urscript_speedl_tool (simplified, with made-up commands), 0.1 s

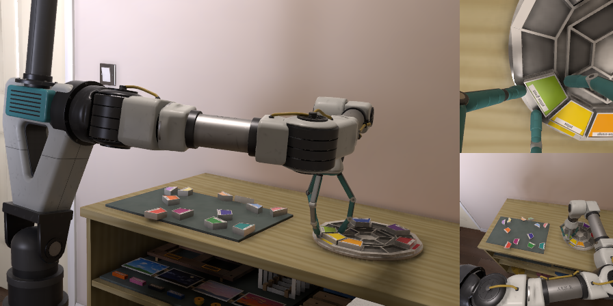R 250 463 1425, 0 100 0, 44 0 -90, 48, tips 0 -22 199, 41 23 200, -19 11 200. Base. Camera 494, 1 19 98, 100 -4 0

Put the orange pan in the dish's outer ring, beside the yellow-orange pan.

speedl(in_tool([-0.012, -0.016, -0.058, 0.00, 0.00, 0.00]), a=5)
rq_move(185)
set_thumb([0.000, 0.000, 0.000])
set_index([0.000, 0.000, 0.000])
set_middle([0.000, 0.000, 0.000])
set_base([0.000, 0.000, 0.00])
